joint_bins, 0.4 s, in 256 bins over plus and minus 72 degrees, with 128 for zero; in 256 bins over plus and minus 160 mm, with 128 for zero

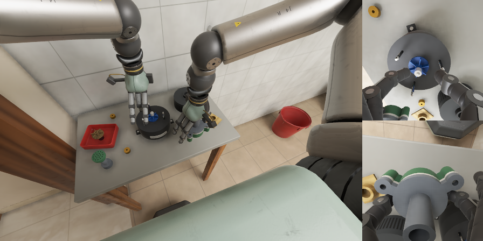R joints 125 40 -120 131 -68 15 73, 409 -184 99, 0 0 -100, -24 97 0, 66, tips 0 -46 145, 23 79 145, 0 37 146, -23 79 145. L joints 120 1 -117 81 -70 35 -28, 548 -18 152, -3 1 -100, 95 -30 -3, 35, tips 0 27 145, 23 -102 130, 0 -26 146, -23 -102 129. Torso joints 639. Base. Camera 125 -27 558, 57 -20 -79, -33 -94 0

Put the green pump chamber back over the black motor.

133 120 134 119 125 140 132 103 128 128 128 128 128 128 128 128 128 128 128 128 123 136 123 121 126 125 140 71 128 128 128 128 128 128 128 128 128 128 128 128 128 128 128 128
